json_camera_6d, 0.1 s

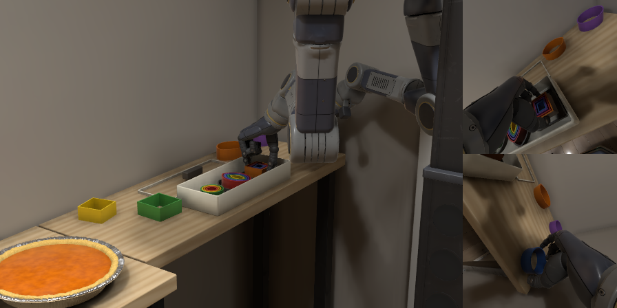R 234 -25 1974, 11 79 60, -95 -10 30, 46, tips 15 5 124, 15 88 125, 7 43 74, -10 40 66, -22 39 60. L 66 29 1788, 0 95 30, 81 18 -56, 29, tips 15 -17 124, 15 -76 125, 6 -45 62, -10 -42 56, -22 -42 51. Base. Camera 611, -1 -95 -31
{"right": {"position": [0.234, -0.025, 1.974], "rotation": [-0.295, 0.602, -0.742, -0.949, -0.096, 0.300], "gripper": 0.046, "thumb": [0.015, 0.005, 0.124], "index": [0.015, 0.088, 0.125], "middle": [0.007, 0.043, 0.074], "ring": [-0.010, 0.040, 0.066], "little": [-0.022, 0.039, 0.060]}, "left": {"position": [0.066, 0.029, 1.788], "rotation": [0.587, -0.245, 0.771, 0.809, 0.178, -0.560], "gripper": 0.029, "thumb": [0.015, -0.017, 0.124], "index": [0.015, -0.076, 0.125], "middle": [0.006, -0.045, 0.062], "ring": [-0.010, -0.042, 0.056], "little": [-0.022, -0.042, 0.051]}, "base": [0.000, 0.000, 0.000]}

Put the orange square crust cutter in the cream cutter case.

{"right": {"position": [0.234, -0.025, 1.973], "rotation": [-0.295, 0.603, -0.742, -0.949, -0.095, 0.300], "gripper": 0.046, "thumb": [0.015, 0.005, 0.124], "index": [0.015, 0.089, 0.125], "middle": [0.007, 0.043, 0.074], "ring": [-0.010, 0.040, 0.066], "little": [-0.021, 0.039, 0.059]}, "left": {"position": [0.066, 0.030, 1.789], "rotation": [0.587, -0.246, 0.771, 0.809, 0.179, -0.559], "gripper": 0.014, "thumb": [0.015, -0.029, 0.122], "index": [0.016, -0.064, 0.123], "middle": [0.007, -0.044, 0.063], "ring": [-0.010, -0.042, 0.056], "little": [-0.022, -0.042, 0.051]}, "base": [0.000, 0.000, 0.000]}
